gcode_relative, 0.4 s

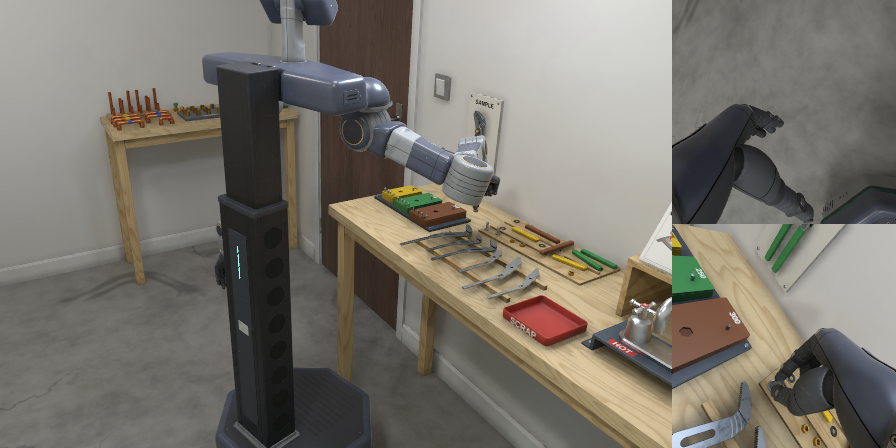R 472 -303 949, 4 1 -100, 97 22 4, 0, tips 15 37 124, 17 55 126, 6 45 62, -10 42 56, -22 42 51. L 107 468 496, -9 -47 -88, -15 -87 48, 96, tips 15 12 123, 21 -106 124, 4 -106 125, -13 -107 122, -28 -104 102. Base. Camera -947 -1185 1612, 63 66 -41, 72 -69 0

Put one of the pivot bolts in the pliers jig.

T1 G91 G1 X-4.4 Y96.2 Z-3.2 A0.0 B-1.1 C2.2 S0.0
T2 G91 G1 X0.2 Y0.3 Z-0.3
